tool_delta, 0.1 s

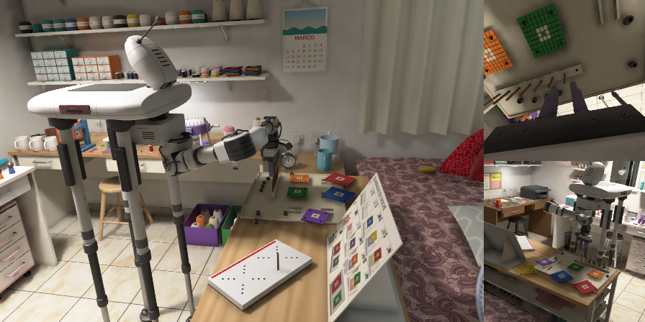R 105 605 1498, 1 100 0, -29 0 -96, 24. Base. Camera 723, -2 34 94, 100 5 0

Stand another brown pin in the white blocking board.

R501500509501499500490 B500500500
